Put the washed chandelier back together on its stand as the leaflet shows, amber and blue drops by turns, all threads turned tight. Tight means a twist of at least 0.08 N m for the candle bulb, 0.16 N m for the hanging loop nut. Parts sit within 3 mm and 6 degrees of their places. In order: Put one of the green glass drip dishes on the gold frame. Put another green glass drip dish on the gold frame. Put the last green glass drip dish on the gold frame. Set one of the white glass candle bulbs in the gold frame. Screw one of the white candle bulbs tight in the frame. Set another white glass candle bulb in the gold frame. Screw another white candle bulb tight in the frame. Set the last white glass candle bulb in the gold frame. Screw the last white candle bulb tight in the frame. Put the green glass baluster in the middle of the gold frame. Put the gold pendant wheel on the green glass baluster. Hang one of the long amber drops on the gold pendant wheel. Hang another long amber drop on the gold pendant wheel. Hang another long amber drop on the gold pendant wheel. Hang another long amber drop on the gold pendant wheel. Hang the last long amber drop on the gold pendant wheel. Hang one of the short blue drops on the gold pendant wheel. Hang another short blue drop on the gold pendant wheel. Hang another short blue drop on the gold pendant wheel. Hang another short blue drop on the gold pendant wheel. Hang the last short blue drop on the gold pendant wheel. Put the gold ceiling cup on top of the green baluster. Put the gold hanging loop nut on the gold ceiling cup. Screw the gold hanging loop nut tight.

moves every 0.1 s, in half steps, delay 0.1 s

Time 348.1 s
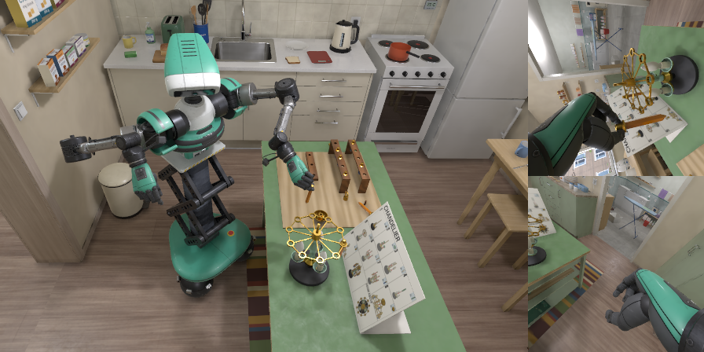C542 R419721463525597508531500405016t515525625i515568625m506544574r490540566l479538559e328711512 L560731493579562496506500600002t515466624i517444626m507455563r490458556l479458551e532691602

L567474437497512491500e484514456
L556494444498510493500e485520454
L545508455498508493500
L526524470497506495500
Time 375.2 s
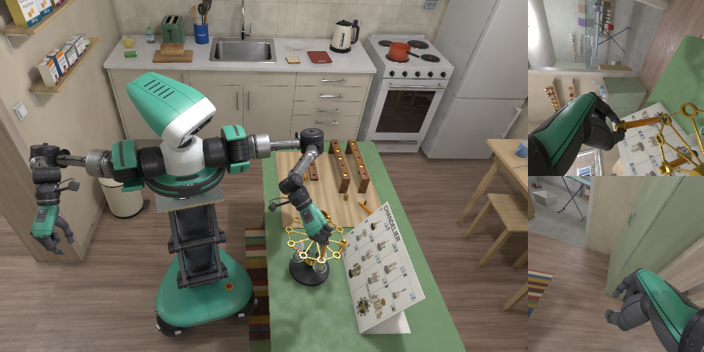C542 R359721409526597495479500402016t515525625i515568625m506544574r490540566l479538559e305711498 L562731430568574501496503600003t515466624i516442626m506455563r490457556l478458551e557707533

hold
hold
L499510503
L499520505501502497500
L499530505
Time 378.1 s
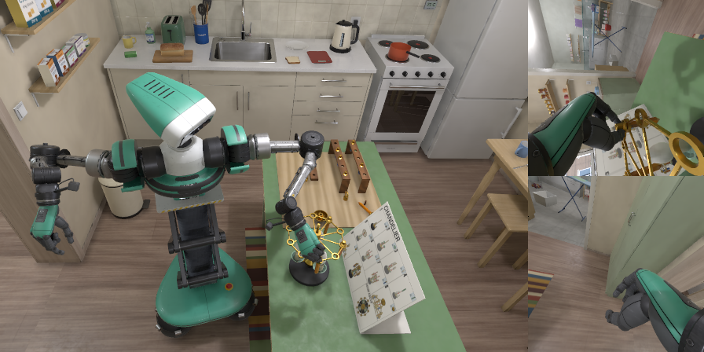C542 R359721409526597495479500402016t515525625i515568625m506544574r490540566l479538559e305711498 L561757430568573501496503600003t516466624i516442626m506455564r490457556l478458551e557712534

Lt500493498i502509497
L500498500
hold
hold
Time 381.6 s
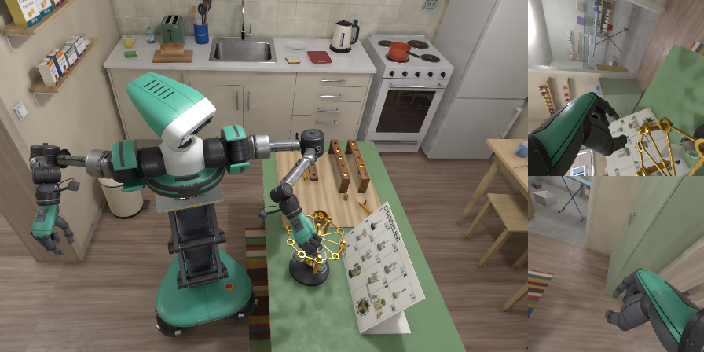C542 R359721409526597495479500402016t515525625i515568625m506544574r490540566l479538559e305711498 L552737427560580502492503600019t515477625i516430626m507457574r490460566l478461559e557704526

L474424445497490534500e487448443
L480442442495490531500
L486460445497492525500
L492478456498494520500
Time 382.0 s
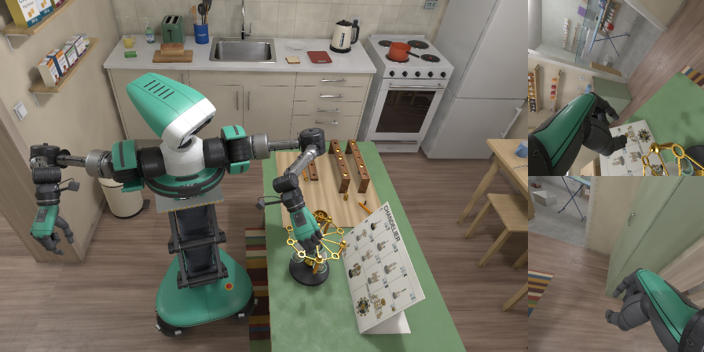C542 R359721409526597495479500402016t515525625i515568625m506544574r490540566l479538559e305711498 L547723416541591504485502599019t515477625i516430626m507457574r490460566l478461559e554695515

L498488466497496514500
L501494478496498509500
L501498490
hold
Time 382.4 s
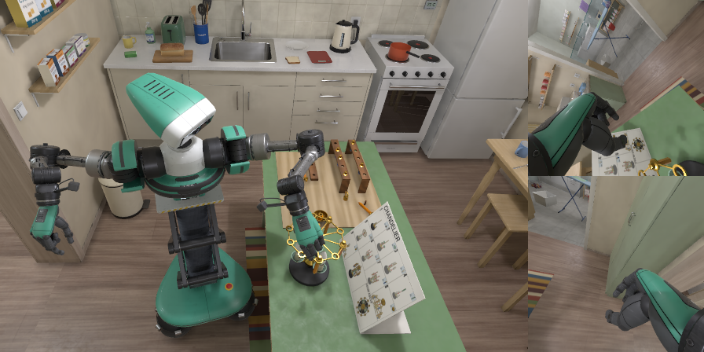C542 R359721409526597495479500402016t515525625i515568625m506544574r490540566l479538559e305711498 L546721410532595504482502598019t515477625i516430626m507457574r490460566l478461559e553693511

hold
hold
B496501507
B489502519
B481502533
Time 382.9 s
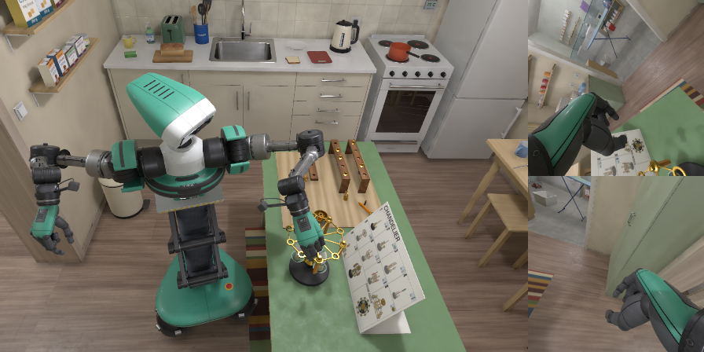C542 R360721408526597495479500402016t515525625i515568625m506544574r490540566l479538559e306711498 L546721411532595504482502598019t515477625i516430626m507457574r490460566l478461559e553693512

B473503546
B466504558
B461504568
B457503574
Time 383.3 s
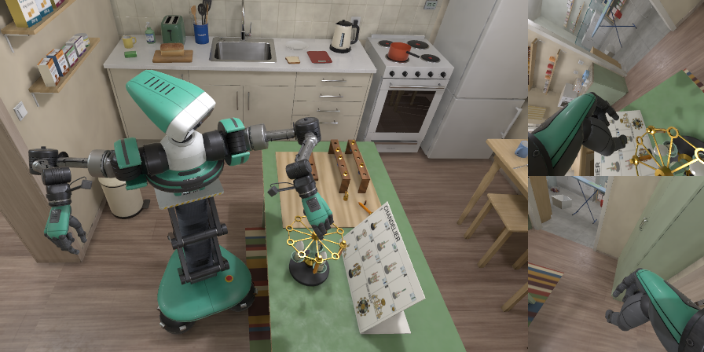C542 R374721412526597499494500400016t515525625i515568625m506544574r490540566l479538559e307711491 L558721441531595509468502595019t515477625i516430626m507457574r490460566l478461559e549693547

B454504579
B454504580
B455504579
B457503575
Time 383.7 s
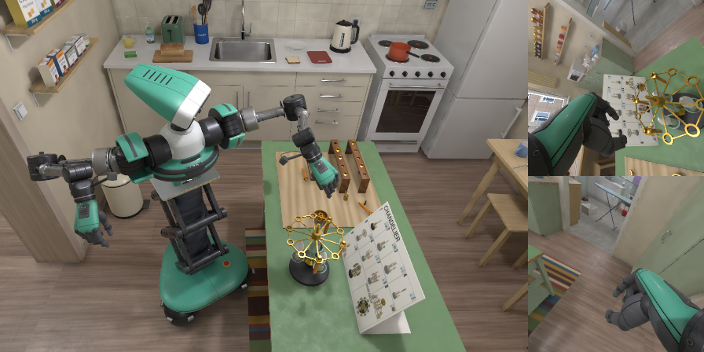C542 R394721420526597504516500401016t515525625i515568625m506544574r490540566l479538559e312711482 L567721489529595515448502585019t515477625i516430626m507457574r490460566l478461559e534693591

B460504569
B466503559
B473503547
B481502534
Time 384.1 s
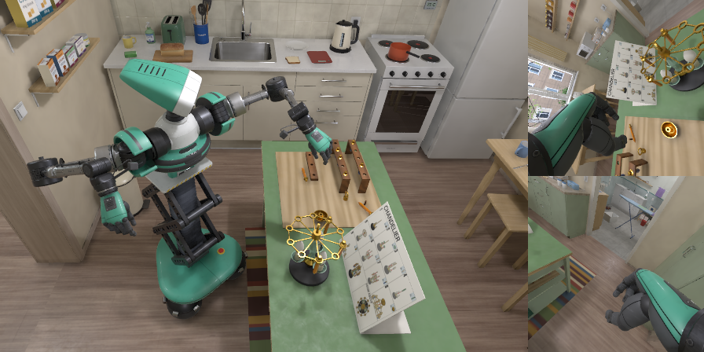C542 R408721431525597509534500406016t515525625i515568625m506544574r490540566l479538559e316711477 L566721530526595520433503574019t515477625i516430626m507457574r490460566l478461559e517694622

B488502520
hold
B497503500
B496505498
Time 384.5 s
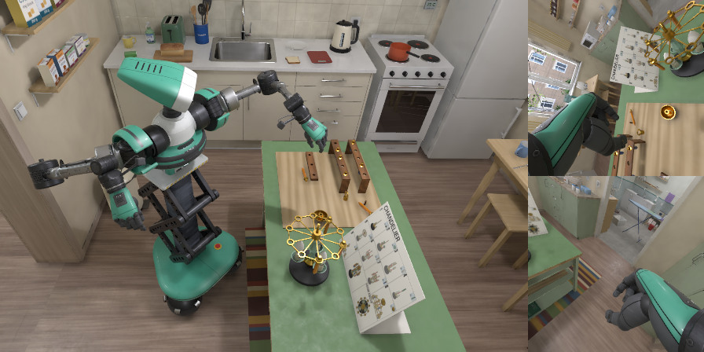C542 R412721433524597510538500408016t515525625i515568625m506544574r490540566l479538559e317711476 L564721541524595521430503571019t515477625i516430626m507457574r490460566l478461559e513694628

B492509497
B490511497
B486515496
B484517495
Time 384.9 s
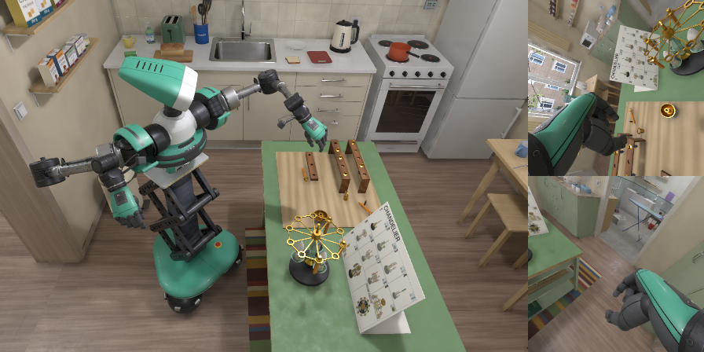C542 R411721438524596510538500407016t515525625i515568625m506544574r490540566l479538559e316711483 L564721544525595521430502571019t515477625i516430626m507457574r490460566l478461559e513693633

B481520494
B479522494
B476526493
B473528493
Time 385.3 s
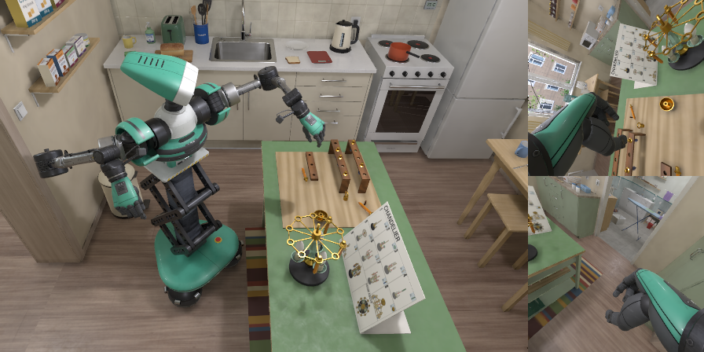C542 R408721449524596510536500407016t515525625i515568625m506544574r490540566l479538559e313711497 L562721553525595521431502572019t515477625i516430626m507457574r490460566l478461559e513693643

B471530492
B469532492
B467535491
B465537490
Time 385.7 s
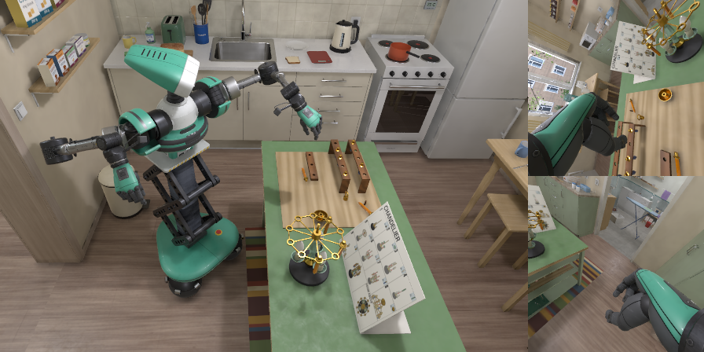C542 R404721464525596509534500406016t515525625i515568625m506544574r490540566l479538559e311711511 L561721565525595520433502574019t515477625i516430626m507457574r490460566l478461559e513693655

B464538490
B463540490
B461541490
B460542488
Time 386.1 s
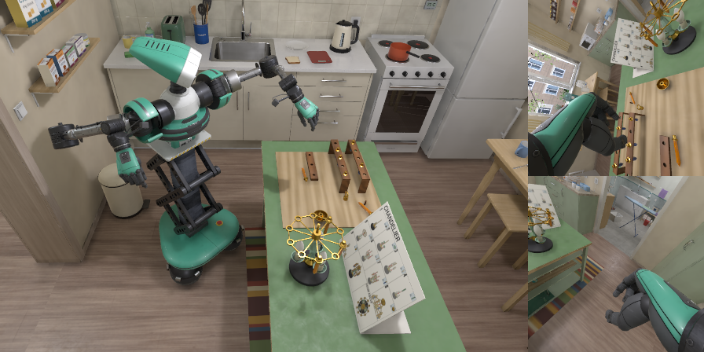C542 R399721488525596508531500405016t515525625i515568625m506544574r490540566l479538559e307711542 L559721584526595519435502576019t515477625i516430626m507457574r490460566l478461559e514693678

B460543488
B459544488
B458544489
B458544489
